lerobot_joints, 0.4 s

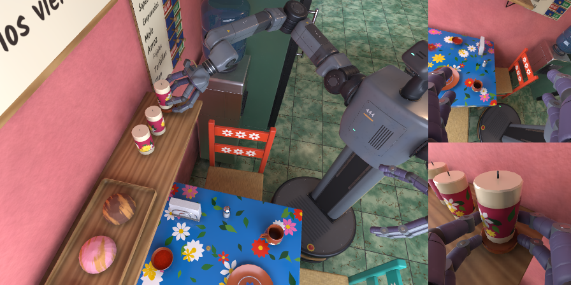R joints 13 107 -4 101 -95 36 -63, 725 -495 593, 88 -9 -46, -10 -99 0, 48, tips 22 -34 175, 22 34 175, -22 39 176, -22 -39 175. L joints 4 64 37 129 -61 90 -88, 398 202 620, 32 -72 -62, -73 -61 32, 151, tips 22 88 176, 22 -88 176, -22 -88 176, -22 88 176. Torso joints 726. Camera 950 202 1302, -30 -50 -81, -85 52 0
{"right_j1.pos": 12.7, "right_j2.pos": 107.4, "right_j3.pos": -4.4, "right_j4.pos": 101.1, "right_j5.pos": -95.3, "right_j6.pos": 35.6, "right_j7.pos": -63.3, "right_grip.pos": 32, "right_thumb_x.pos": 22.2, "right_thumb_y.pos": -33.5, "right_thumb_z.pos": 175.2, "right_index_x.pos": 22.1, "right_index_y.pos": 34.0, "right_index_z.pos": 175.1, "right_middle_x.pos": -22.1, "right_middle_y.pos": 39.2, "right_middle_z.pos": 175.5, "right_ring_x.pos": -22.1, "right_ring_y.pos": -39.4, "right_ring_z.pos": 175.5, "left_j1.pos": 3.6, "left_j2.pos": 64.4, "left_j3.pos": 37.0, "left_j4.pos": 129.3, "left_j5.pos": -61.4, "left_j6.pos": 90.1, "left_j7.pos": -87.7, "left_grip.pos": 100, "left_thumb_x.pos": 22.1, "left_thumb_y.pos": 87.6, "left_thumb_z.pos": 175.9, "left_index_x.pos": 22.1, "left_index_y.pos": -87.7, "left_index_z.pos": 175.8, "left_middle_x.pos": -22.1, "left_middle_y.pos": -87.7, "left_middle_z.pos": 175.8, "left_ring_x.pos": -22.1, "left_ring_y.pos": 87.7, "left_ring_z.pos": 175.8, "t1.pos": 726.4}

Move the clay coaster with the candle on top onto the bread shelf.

{"right_j1.pos": 12.3, "right_j2.pos": 107.5, "right_j3.pos": -4.0, "right_j4.pos": 101.3, "right_j5.pos": -95.7, "right_j6.pos": 35.5, "right_j7.pos": -62.8, "right_grip.pos": 22, "right_thumb_x.pos": 22.0, "right_thumb_y.pos": -19.1, "right_thumb_z.pos": 170.6, "right_index_x.pos": 21.1, "right_index_y.pos": 12.0, "right_index_z.pos": 169.2, "right_middle_x.pos": -23.1, "right_middle_y.pos": 17.2, "right_middle_z.pos": 170.6, "right_ring_x.pos": -23.1, "right_ring_y.pos": -16.5, "right_ring_z.pos": 169.5, "left_j1.pos": 3.6, "left_j2.pos": 64.3, "left_j3.pos": 37.1, "left_j4.pos": 129.3, "left_j5.pos": -61.4, "left_j6.pos": 90.2, "left_j7.pos": -87.7, "left_grip.pos": 100, "left_thumb_x.pos": 22.1, "left_thumb_y.pos": 87.6, "left_thumb_z.pos": 175.9, "left_index_x.pos": 22.1, "left_index_y.pos": -87.7, "left_index_z.pos": 175.8, "left_middle_x.pos": -22.1, "left_middle_y.pos": -87.7, "left_middle_z.pos": 175.8, "left_ring_x.pos": -22.1, "left_ring_y.pos": 87.7, "left_ring_z.pos": 175.8, "t1.pos": 726.5}
